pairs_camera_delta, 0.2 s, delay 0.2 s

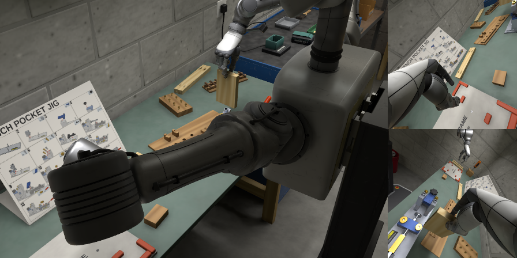R 126 -207 1490, -1 81 59, -65 44 -62, 5, tips 16 36 134, 17 65 135, 7 49 68, -11 46 60. L -249 167 1043, 0 81 59, 37 55 -75, 20, tips 14 -26 134, 17 -76 135, 7 -47 80, -11 -43 71. Base. Camera 1806, 0 -81 -59

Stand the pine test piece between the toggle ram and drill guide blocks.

R: position x=+39 y=+69 z=-51 rotation rx=-0.6 ry=-1.9 rz=-2.2 grip=-5 thumb thumb_x=+1 thumb_y=+19 thumb_z=-6 index index_x=+3 index_y=-19 index_z=-7 middle middle_x=+0 middle_y=+0 middle_z=+0 ring ring_x=+0 ring_y=+0 ring_z=+0 | L: position x=+0 y=+0 z=+0 grip=-1 thumb thumb_x=+1 thumb_y=-1 thumb_z=+0 index index_x=+0 index_y=+1 index_z=+0 middle middle_x=+0 middle_y=+0 middle_z=+0 ring ring_x=+0 ring_y=+0 ring_z=+0
